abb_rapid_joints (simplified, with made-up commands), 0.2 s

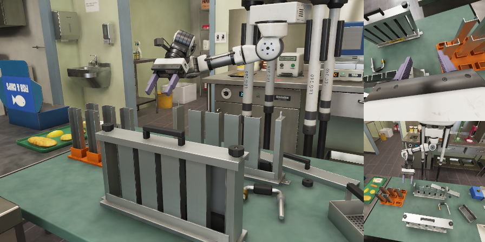R joints 75 75 -74 118 -121 68 33, 813 -116 228, 75 11 -66, 12 -99 -3, 65. Torso joints 676. Base. Camera 1484 522 387, -75 -61 -27, -63 78 -3
MoveAbsJ [75.0,74.7,-74.1,117.8,-121.4,68.3,33.2], v10, fine, tool0;
g_MoveTo 65.1;
Set_torso [675.9];
Set_base [0.0,0.0,0.0];

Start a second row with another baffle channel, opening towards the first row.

MoveAbsJ [76.4,73.6,-74.1,110.7,-118.5,63.6,24.7], v300, fine, tool0;
Set_base [-0.1,0.1,0.0];
